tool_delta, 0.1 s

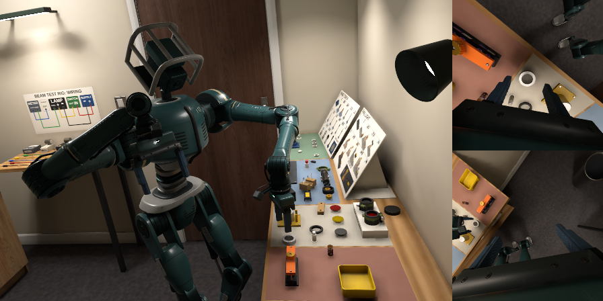R -208 360 831, 18 96 -21, -75 0 -66, 110. L 104 641 1009, 0 100 1, -23 -1 97, 66. Base. Camera 723, -5 34 94, 99 14 0

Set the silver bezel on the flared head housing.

R500500500 L500495529501500461500 B500500500
